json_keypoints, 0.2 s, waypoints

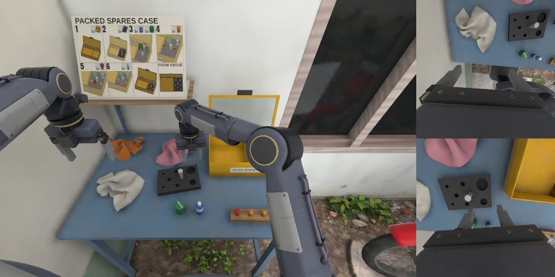R 550 67 157, 0 -1 -100, 21 -98 1, 51. L 411 345 313, 0 0 -100, 1 -100 0, 110. Base. Head 0 41. Camera 57 1 696, 75 0 -66, 0 -100 0
{"right": {"points": [549.7, 67.4, 277.4, 542.9, 101.5, 157.1, 557.6, 32.0, 157.6]}, "left": {"points": [411.2, 345.3, 432.8, 411.5, 280.2, 312.8, 410.4, 410.2, 312.7]}, "base": [0.0, 0.0, 0.000], "head": [0.001, 0.722]}

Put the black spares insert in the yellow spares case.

{"right": {"points": [545.8, 101.5, 264.6, 539.0, 133.5, 144.3, 553.4, 68.0, 144.8]}, "base": [0.0, -0.1, 0.000]}
